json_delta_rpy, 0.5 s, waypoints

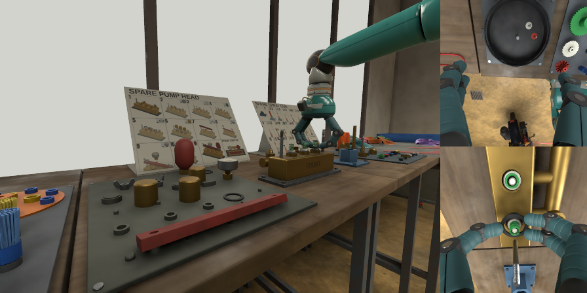R 455 -588 68, 1 0 -100, 100 0 1, 26, tips 0 -22 130, 12 21 131, -12 21 131. L 400 484 192, 0 0 -100, 0 -100 0, 126, tips 0 75 145, 12 -74 147, -12 -74 147. Base. Head -34 6. Camera 162 -52 128, 82 -56 -10, -57 -82 0

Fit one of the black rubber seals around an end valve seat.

{"right": {"position": {"x": -0.1, "y": -0.1, "z": -12.5}, "grip": 0.20, "thumb": {"thumb_x": 0.0, "thumb_y": 0.1, "thumb_z": -0.6}, "index": {"index_x": 0.0, "index_y": -0.4, "index_z": 0.0}, "middle": {"middle_x": 0.0, "middle_y": -0.7, "middle_z": -0.2}}, "base": {"forward": 0.0, "left": -0.1, "turn_left": 0.0}}
